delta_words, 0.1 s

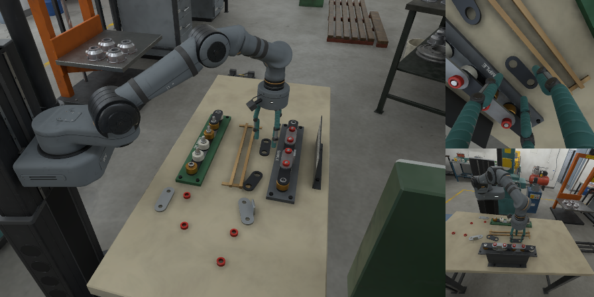R 157 682 925, 0 100 0, -98 0 21, 68. Base. Camera 1581, 0 62 78, 100 1 0

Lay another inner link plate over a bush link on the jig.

R down 13 tipaway 0
